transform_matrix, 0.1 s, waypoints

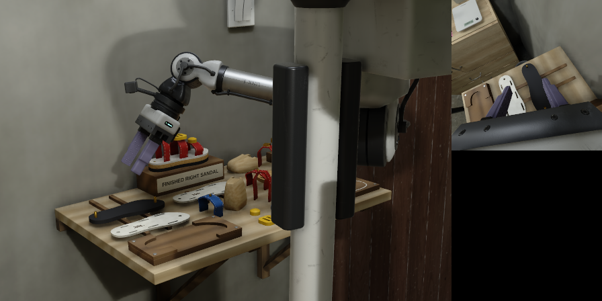R 781 141 960, 3 59 -81, 100 -4 0, 63. Base. Camera -418 518 1328, 86 -43 -27, -45 -89 -3
matrix: 0.033 0.999 0.029 0.781 0.808 -0.044 0.587 0.141 0.588 0.004 -0.809 0.960; gripper: 0.063
base: 0.000 0.000 0.000

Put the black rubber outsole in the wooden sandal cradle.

matrix: -0.138 0.984 -0.115 0.799 0.752 0.179 0.634 0.179 0.645 0.001 -0.764 0.940
base: 0.001 0.000 0.000
